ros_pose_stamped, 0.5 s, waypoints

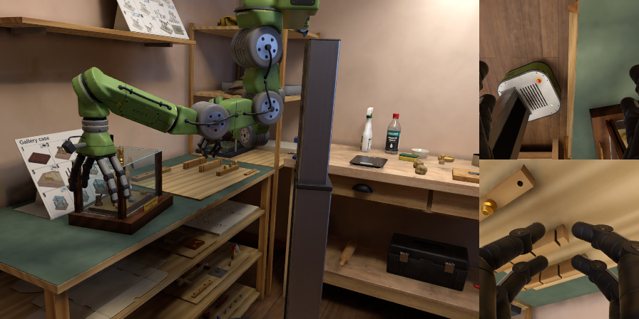R 342 -511 939, 19 -24 -95, 79 61 1, 23, tips 19 -20 146, 18 20 147, -18 20 146, -18 -20 146. L 440 450 1046, 0 0 -100, 92 -39 0, 126, tips 18 74 147, 18 -74 147, -18 -74 147, -18 74 147. Base. Camera 0 1332 1356, 10 -97 -23, -99 -11 4
right_pose: {position: {x: 0.3423, y: -0.5115, z: 0.9393}, orientation: {x: 0.437, y: 0.886, z: -0.066, w: 0.140}}
right_gripper: {position: 0.0234}
right_thumb: {thumb_x: 0.0189, thumb_y: -0.0197, thumb_z: 0.1463}
right_index: {index_x: 0.0184, index_y: 0.0197, index_z: 0.1465}
right_middle: {middle_x: -0.0184, middle_y: 0.0198, middle_z: 0.1463}
right_ring: {ring_x: -0.0184, ring_y: -0.0196, ring_z: 0.1461}
left_pose: {position: {x: 0.4397, y: 0.4495, z: 1.0456}, orientation: {x: 0.835, y: 0.551, z: -0.002, w: 0.000}}
left_gripper: {position: 0.1261}
left_thumb: {thumb_x: 0.0184, thumb_y: 0.0740, thumb_z: 0.1466}
left_index: {index_x: 0.0184, index_y: -0.0741, index_z: 0.1465}
left_middle: {middle_x: -0.0184, middle_y: -0.0741, middle_z: 0.1465}
left_ring: {ring_x: -0.0184, ring_y: 0.0741, ring_z: 0.1465}
base: {forward: 0.0000, left: 0.0000, turn_left: 0.000}

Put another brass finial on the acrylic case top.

right_pose: {position: {x: 0.2757, y: -0.5816, z: 0.9016}, orientation: {x: 0.436, y: 0.886, z: -0.070, w: 0.140}}
right_gripper: {position: 0.0231}
right_index: {index_x: 0.0184, index_y: 0.0198, index_z: 0.1465}
right_middle: {middle_x: -0.0184, middle_y: 0.0199, middle_z: 0.1462}
right_ring: {ring_x: -0.0184, ring_y: -0.0197, ring_z: 0.1460}
left_pose: {position: {x: 0.4397, y: 0.4491, z: 1.0459}, orientation: {x: 0.835, y: 0.551, z: -0.001, w: -0.001}}
base: {forward: 0.0000, left: -0.0001, turn_left: 0.000}
